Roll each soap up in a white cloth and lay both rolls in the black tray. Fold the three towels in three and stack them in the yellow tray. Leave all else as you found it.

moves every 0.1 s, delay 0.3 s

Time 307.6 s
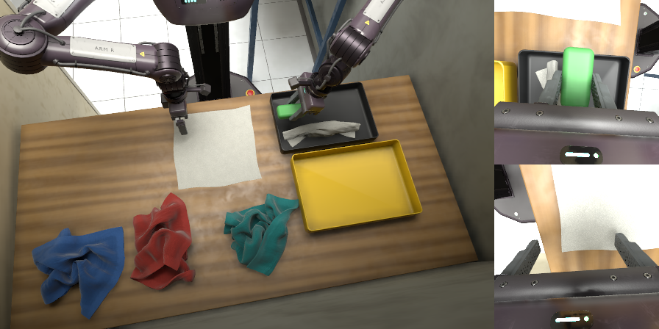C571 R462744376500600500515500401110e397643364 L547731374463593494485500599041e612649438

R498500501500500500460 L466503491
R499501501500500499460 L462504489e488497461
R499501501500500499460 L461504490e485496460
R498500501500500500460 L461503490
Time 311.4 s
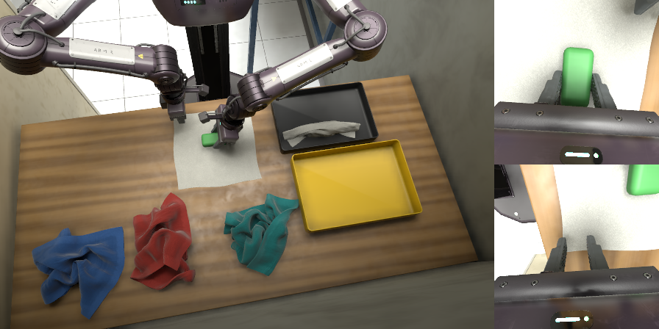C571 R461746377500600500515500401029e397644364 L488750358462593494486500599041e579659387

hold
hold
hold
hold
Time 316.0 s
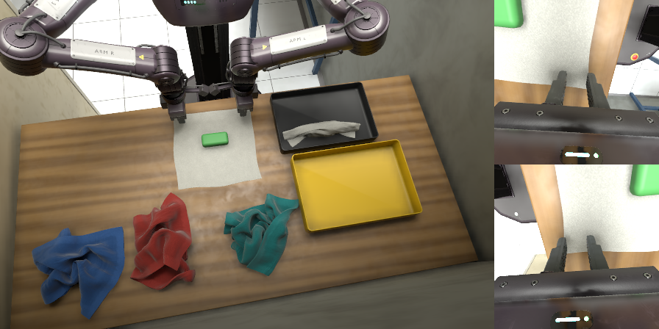C571 R461749378500600500515500401029e397646364 L510748385500600500485500599029e577652385

R500503501 L501503501
R500501501 L500501501
R500500501
hold
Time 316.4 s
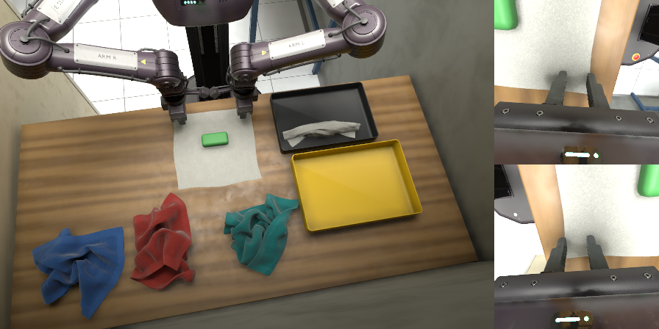C571 R460752378500600500515500401029e397648363 L510752385500600500486500599029e577653385

hold
R500500501 L500500501
R500501501
R500502501 L500501501
R500503501
L500501501
hold
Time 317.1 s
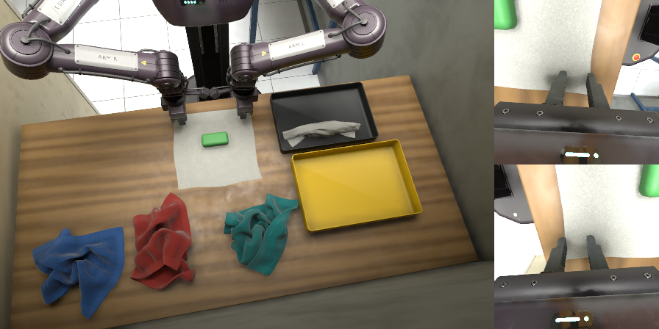C571 R460752378500600500515500401029e397648363 L510752385500600500485500599029e577653385

hold
R500502501500500500497 L500501501500500500497
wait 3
L500501501500500500497
R500502501500500500497
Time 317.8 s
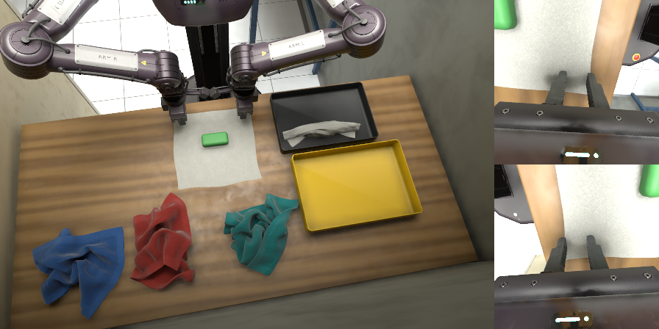C571 R460752378500600500515500401029e398648363 L510752385500600500486500599026e577654385

L500502501500500500497
R500502501500500500497
L500501501500500500497
R500502500500500500497
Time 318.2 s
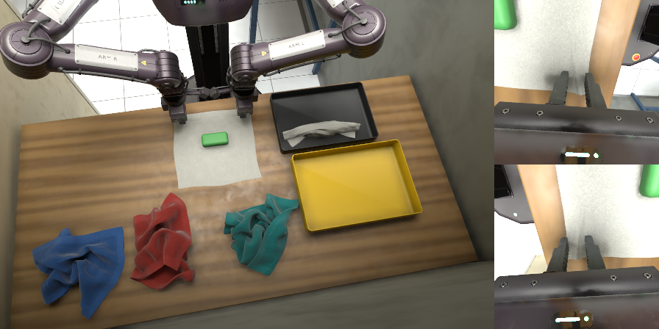C571 R461752378500600500515500401023e398648363 L510752385500600500486500599021e577654385

L500501501500500500497
R500502501499501500497
L500502501500500500497
R500501501500500500497
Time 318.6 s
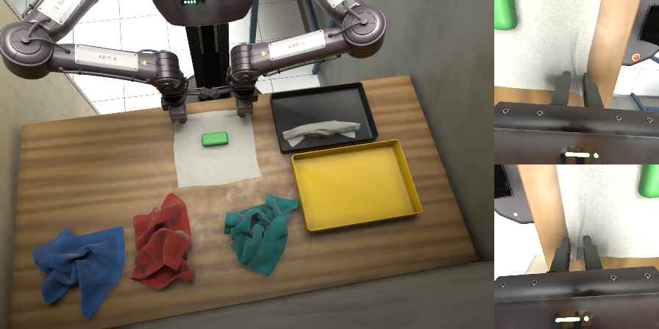C571 R461752378500600500516500401018e398648363 L510752385500600500486500599015e577654385

R500502501 L501502501500500500497
R500502500500500500497 L501501501
L501501501500500500497
R500502500500500500497
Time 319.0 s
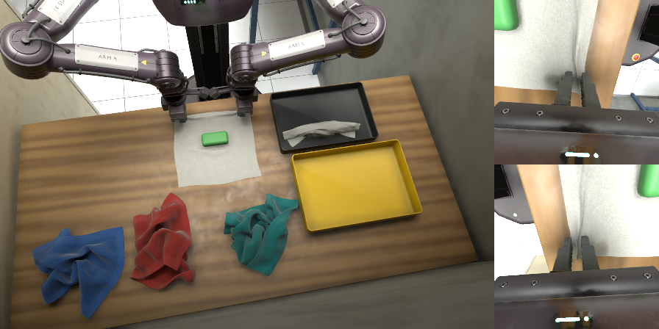C571 R461752378500600500515500401013e398648363 L510752385500600500486500599010e577654385

L500502500500500500497
R499502501500500500497
hold
hold
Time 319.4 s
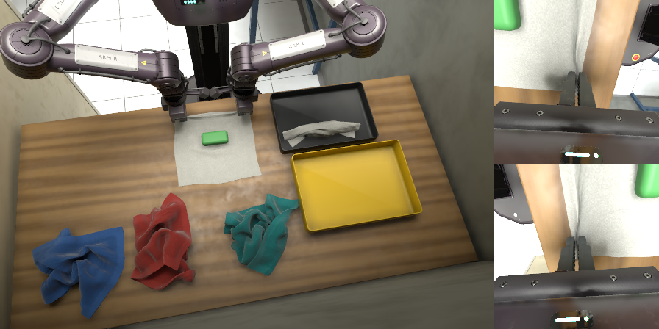C571 R461752378500600500515500401005e397648363 L510752385500600500486499599002e577654386

hold
L500501501499500500507
R499502501500500501507
hold
L500502501
hold
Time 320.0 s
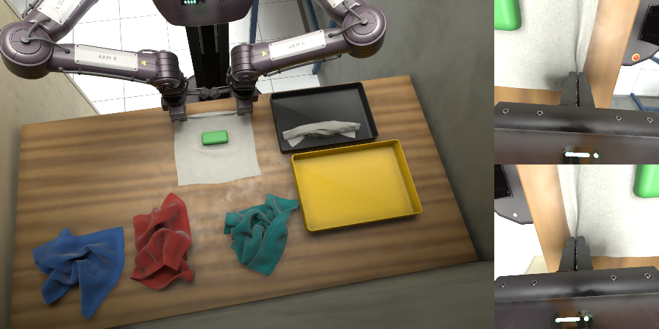C571 R461752378500600500515500401002e397648363 L510752385500600500486500599002e577654385

hold
hold
hold
hold
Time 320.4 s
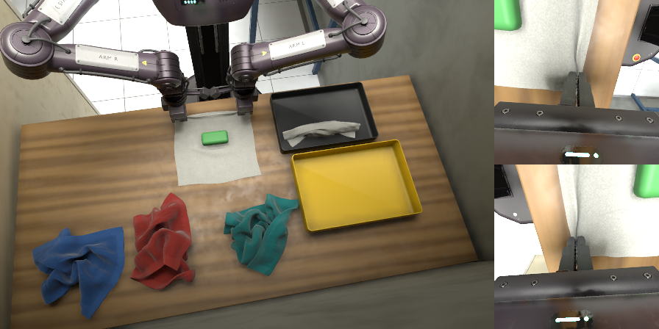C571 R461752378500600500515500401002e398648363 L510752385500600500486500599002e577654385

hold
hold
R499502502500500500490 L500502501500500500490
hold
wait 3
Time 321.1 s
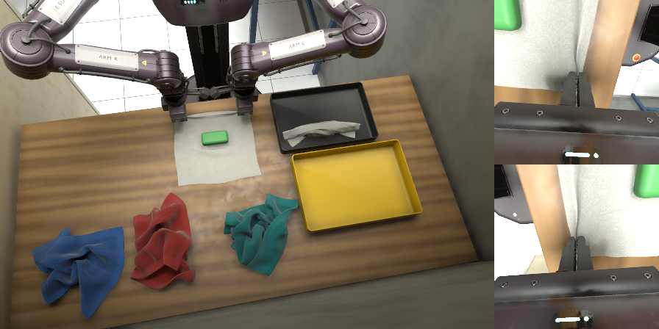C571 R461752378500600500515500401002e398648363 L510752385500600500486500599002e577654385

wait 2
R499500501 L500500500501500500500
R499498500502500501500 L501498500502500500500
R500493498503500501500 L501493499503499500500
R501489497504500501500 L501489499504499501500
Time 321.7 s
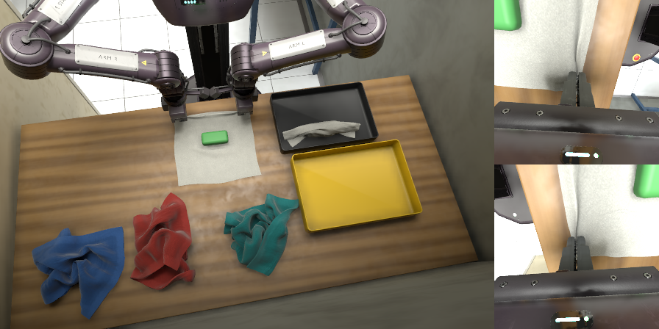C571 R461752378500600500515500401002e398648363 L510752385500600500486499599002e577654385

R500487496505500501500 L501487498505500501500
R500486495506500501500 L501486496506500501500
R501486494507500501500 L501486494507500501500e500486500
R501486492507500501500 L502487493507500501500e498480499
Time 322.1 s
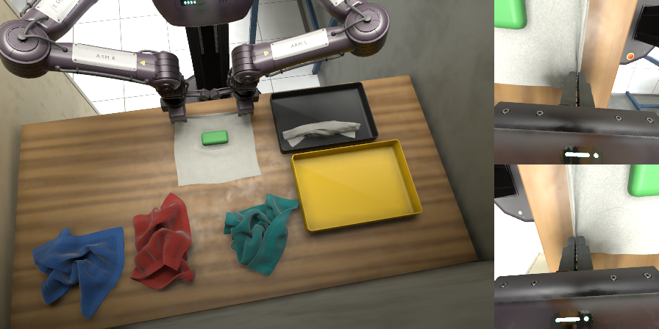C571 R461748376499600506515506401002e397646364 L510748384499600507485493599002e579652386

R501488491508500501500 L502487492507500501500e497485499
R502489491508500502500 L502489491508500501500e496491498
R502490490508500502500 L502491490508500501500e494490497
R502491489508500502500 L503492489508500501500e491487496
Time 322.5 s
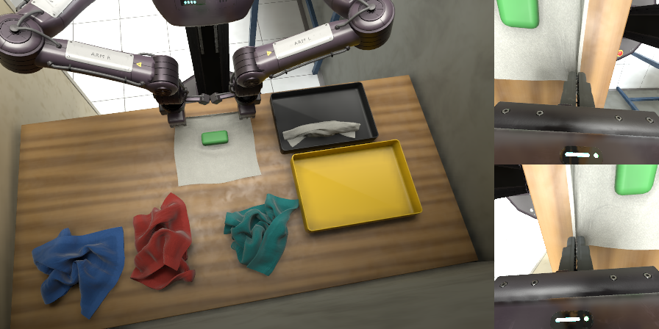C571 R461742373498598518515518403002e396643364 L511742380497598517485483597002e578645386

R502493488508500502500 L503492488508500501500e489491495
R502494488508500501500e516492496 L502494487509500501500e489497493
R502496488508500501500e519489496 L502496488509500502500e488500493
R502498487508500502500e521494495 L502498488508500502500e484497492
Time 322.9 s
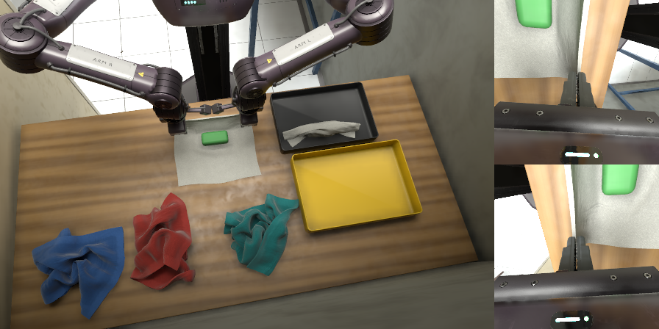C571 R462739368495596529514529405002e399641363 L512739375496596528485472595002e576641386

R502500487509500502500e522501494 L503500488508500501500e480494491
R502502488509500502500e524504494 L503502488509500501500e476498489
R502505489509500502500e528502494 L503504488509500501500
R502506489509500502500e532501495 L503506489509500501500
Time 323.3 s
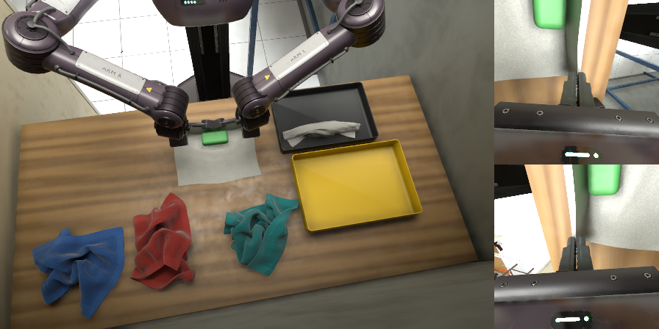C571 R463737361493590543514543411002e408638361 L513738369493590542486457589002e568639382

R502506489509500502500e534505496 L502507490509500502500e469507489
R501508490509500502500e535510497 L502508491509500502500e464506489
R501510491508500501500e538510499 L502508491508500501500
R501510492508500501500e541510501 L502510492508500501500
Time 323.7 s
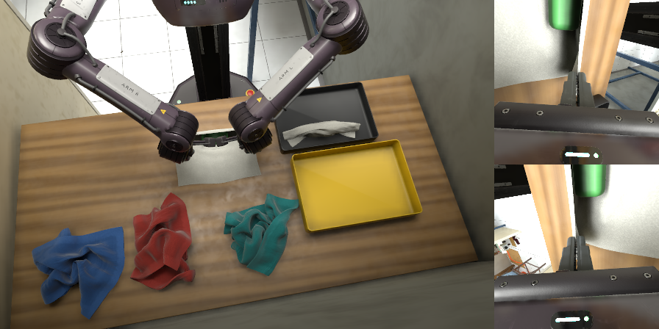C571 R464740356491583555512556418002e421640359 L513740363491583555487444582002e557641378

R500509494506500502500 L502510494507500501500
R501508495504500501500 L502509496505500500500
R500507498503500501500 L501506498503501500500e474517498
R500504500502500501500 L500503500e480519499
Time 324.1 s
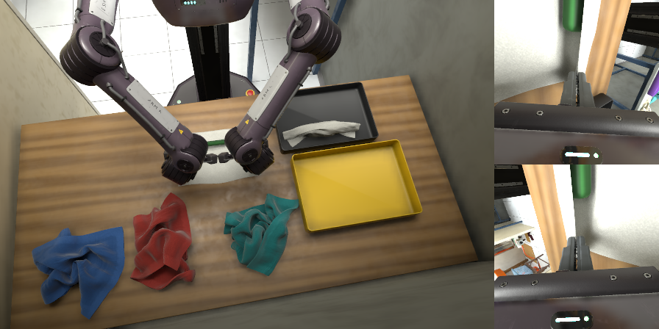C571 R464744351490575565511566425002e436644358 L514744358490575565488434574002e542646375

Re512510502 Le487515501
L500500503500500500500
hold
hold
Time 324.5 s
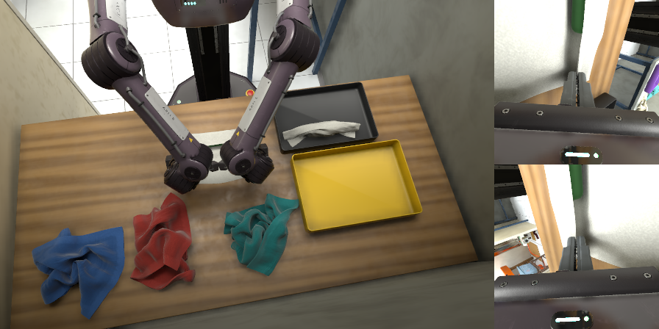C571 R465746350490573567511568428002e442648359 L514746357490573567489432573002e535653374

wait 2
R499499503 L501499504
R498499503 L501499505
L501499505
R499500503
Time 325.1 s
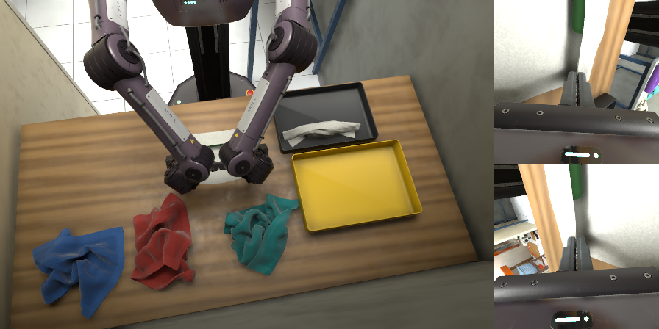C571 R465747350490573567510568428002e442649359 L514747357490573567489432572002e535653374

hold
L501500503
hold
R499500502499500500500 L501500503499500500500
R499501502498499500500 L501501503498500500500
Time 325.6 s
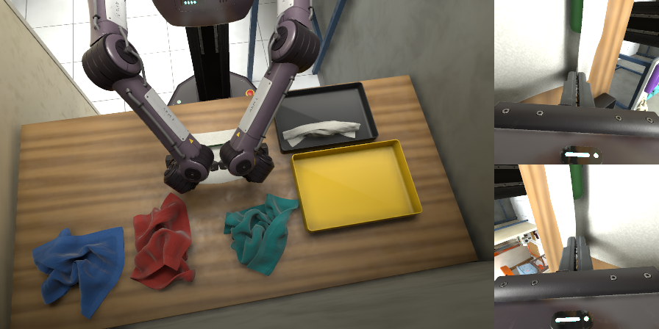C571 R464747350490573567510568428002e441649359 L514746358490573567489432572002e536653374

R500502502496499499500e494497500 L500503503497500499500
R501504501495500499500 L500505502495500499500
R501505501494500499500 L500505502494500499500e517496501
R501504501494500499500 L500505501495500499500e512495500
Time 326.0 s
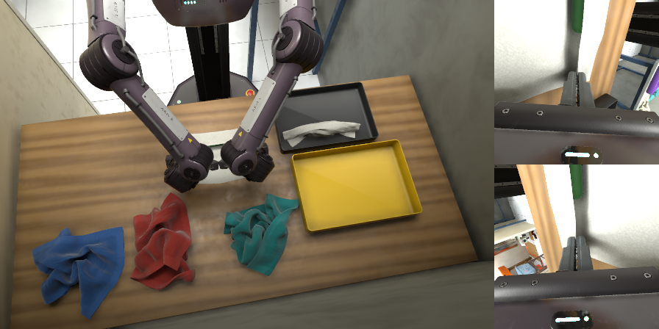C571 R465747350490575565511566426002e438647358 L514747358490575565489434574002e540652374

R501501500496500499500e495497500 L500502500496500499500e504496500
R500500500498500500500 L500500501497500499500e502497500
hold
R500501502499500500500 L501501502
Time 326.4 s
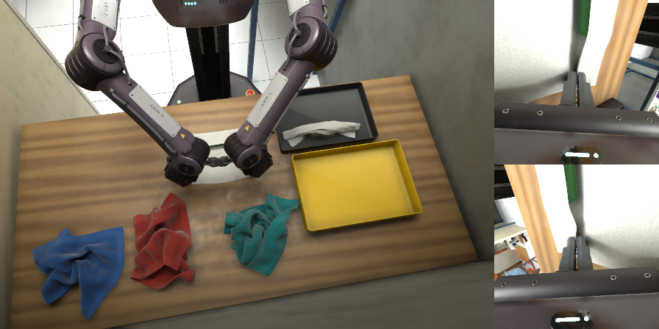C571 R465749350491580559512560421002e432647358 L514749357491580559488440579002e546650375

hold
hold
R499499501500500500528 L501499502500500500528
L501499502
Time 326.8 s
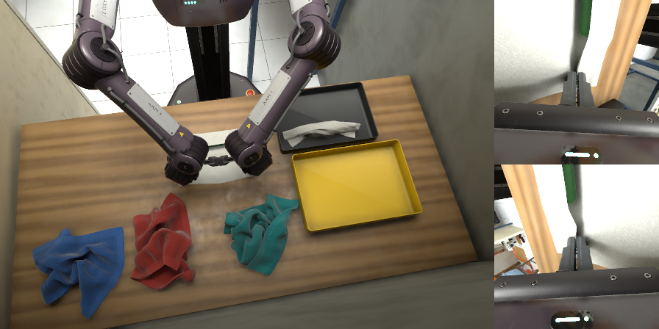C571 R465750350491581558512559420002e432646358 L514750357491581558488441580002e547650375

hold
hold
hold
hold
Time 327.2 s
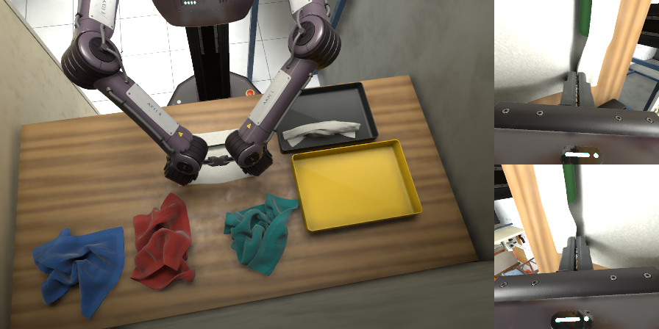C571 R465750350491581558512559420011e432646358 L514750357491581558488441580010e547650375

hold
hold
hold
R500502499499499500500 L500503499499500499500
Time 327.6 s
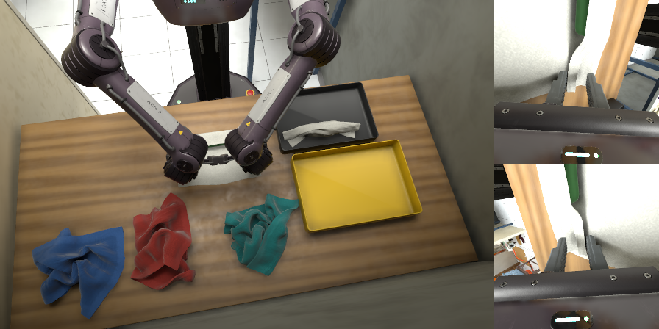C571 R465749350491581558512559420028e432646358 L514749358490580559488441580028e547649375

R501500498498499500500 L501501498498500499500
R501497495497500500500 L501497495496501499500
R502493492495500499500 L501494492494501499500
R503491489492500498500 L501491488491500499500
R503491487489500498500 L502491486489500498500
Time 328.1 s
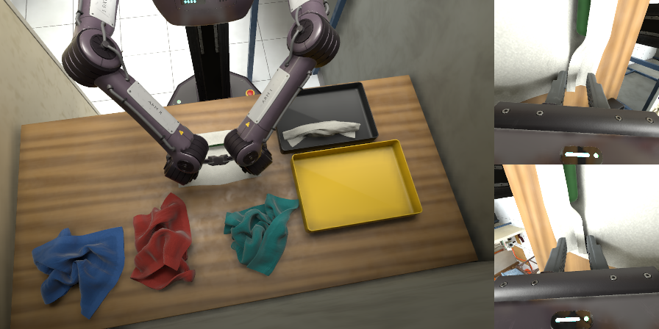C571 R465748349491582557513558419030e432645358 L514748357491582557487442581029e548649375

R503494483487500498500 L503494483487500497500
R502498480485500498500 L504498481485500497500
R503501479484500497500 L504501479484500498500
R503502480484500497500e484503500 L504503480485500498500
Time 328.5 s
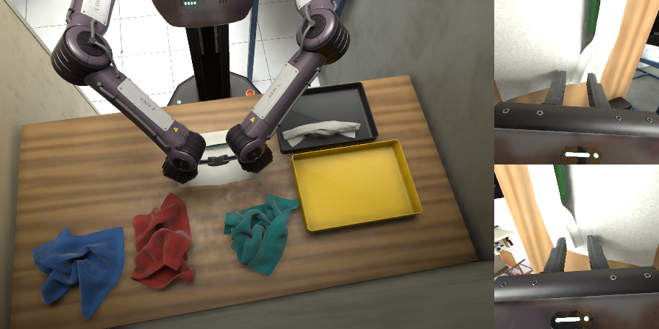C571 R467745343493589545514546412030e426640358 L515745350494589545487455588030e553644376

R502504481484500497500 L504503481485500497500
R501504482485500497500 L503503482484500497500
R502503484486500498500 L503503484485500498500
R502503487488500498500 L503503487488500498500
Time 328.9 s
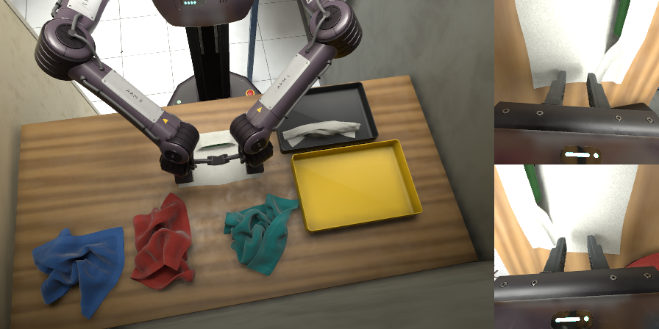C571 R468746333496597523515523404030e418640359 L516746341497597523486477596030e559642378

R501502491491500499500 L502502490492500499500
R500501494495500499500 L501502494495500499500
R500500498498500499500 L500501498497500499500
R500500501499500500500 L500500501499500500500
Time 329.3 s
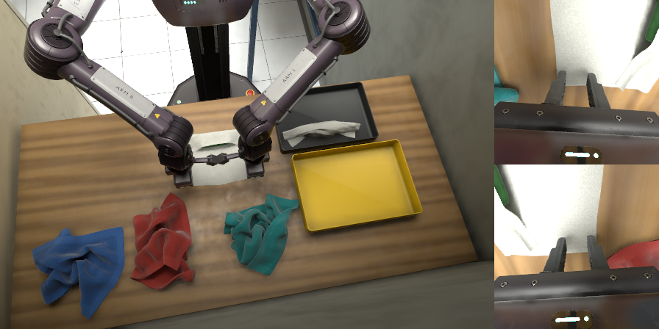C571 R468748326499600503515503401030e415639359 L517748333500600503485497599030e562641379

hold
hold
hold
hold
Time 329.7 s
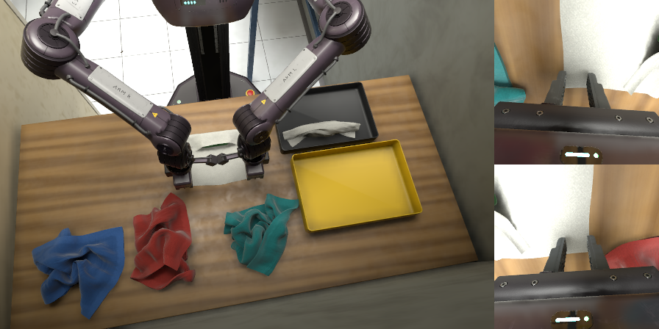C571 R468748325500600500515500401030e414640359 L517748332501600500485500599030e562641379

R500499500 L500499500
hold
R500500500 L500500500
R500500501
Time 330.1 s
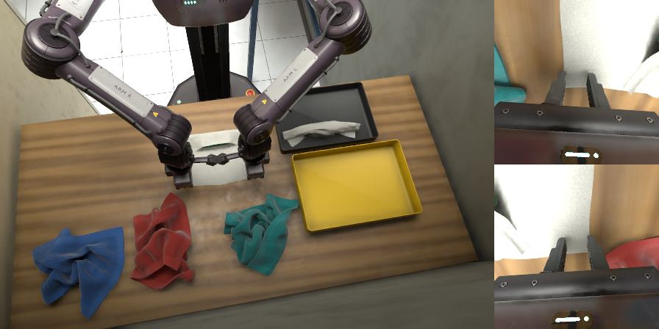C571 R468748325500600500515500401030e414639359 L517748332501600500485500599030e562641379

hold
hold
R500500501
R500501502 L500501502
R499504502 L500503502
